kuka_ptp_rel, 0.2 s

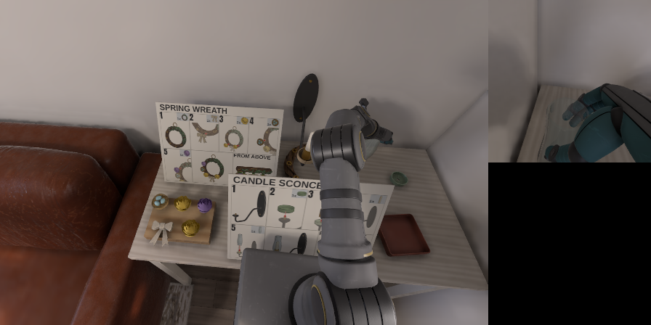R joints -10 63 -36 71 -26 33 139, 628 -243 140, 55 -20 -81, -34 -94 1, 37, tips 13 13 105, 17 62 105, 3 63 105. Torso joints 575. Base. Camera 12 167 776, 57 7 -82, 12 -99 0

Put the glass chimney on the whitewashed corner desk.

PTP_REL {A1 -0.04, A2 0.53, A3 -0.09, A4 -0.06, A5 0.05, A6 -0.30, A7 0.36}
GRIP(22.6)
